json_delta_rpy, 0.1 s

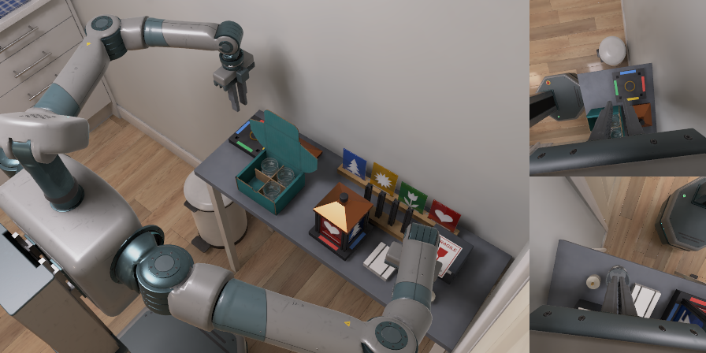R 535 -558 69, 0 0 -100, -16 99 0, 4. L 669 139 230, 0 0 -100, 100 0 0, 24. Base. Camera -80 -713 1405, 40 42 -81, 64 -76 -7

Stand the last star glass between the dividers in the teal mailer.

{"right": {"position": {"x": -0.1, "y": -0.1, "z": -3.9}, "grip": 0.05}}
